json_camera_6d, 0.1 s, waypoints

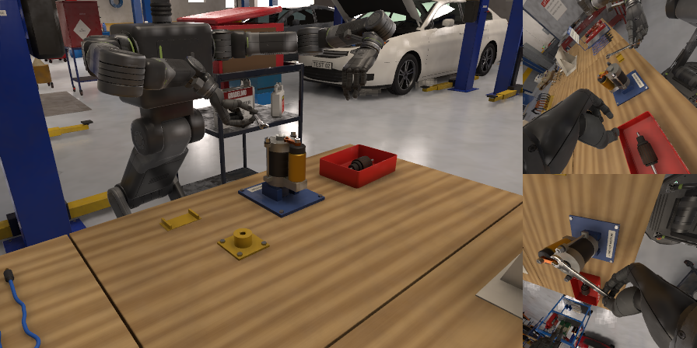R -24 -180 1172, 99 5 16, -10 94 31, 0, tips 15 40 124, 24 55 125, 6 54 124, -10 43 56, -22 42 51. L 278 -245 1196, 2 92 39, 72 -28 63, 10, tips 15 -29 124, 15 -65 125, 6 -43 74, -10 -40 66, -21 -39 60. Base. Camera 1312, -2 -92 -39
{"right": {"position": [-0.024, -0.180, 1.172], "rotation": [0.133, 0.324, -0.937, -0.102, 0.944, 0.313], "gripper": 0.000, "thumb": [0.015, 0.040, 0.124], "index": [0.024, 0.055, 0.125], "middle": [0.006, 0.054, 0.124], "ring": [-0.010, 0.043, 0.056], "little": [-0.022, 0.042, 0.051]}, "left": {"position": [0.278, -0.245, 1.196], "rotation": [-0.691, -0.269, 0.671, 0.723, -0.278, 0.632], "gripper": 0.010, "thumb": [0.015, -0.029, 0.124], "index": [0.015, -0.065, 0.125], "middle": [0.006, -0.043, 0.074], "ring": [-0.010, -0.040, 0.066], "little": [-0.021, -0.039, 0.060]}, "base": [0.000, 0.000, 0.000]}

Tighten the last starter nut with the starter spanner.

{"right": {"position": [-0.025, -0.176, 1.174], "rotation": [0.129, 0.324, -0.937, -0.104, 0.944, 0.312], "gripper": 0.001, "thumb": [0.015, 0.053, 0.119], "index": [0.022, 0.048, 0.122], "middle": [0.006, 0.051, 0.123], "ring": [-0.011, 0.042, 0.056], "little": [-0.021, 0.041, 0.051]}, "left": {"position": [0.278, -0.244, 1.194], "rotation": [-0.698, -0.271, 0.662, 0.716, -0.280, 0.640], "gripper": 0.011, "thumb": [0.015, -0.029, 0.124], "index": [0.015, -0.065, 0.125], "middle": [0.006, -0.043, 0.074], "ring": [-0.010, -0.040, 0.066], "little": [-0.021, -0.039, 0.060]}, "base": [0.001, 0.000, 0.000]}
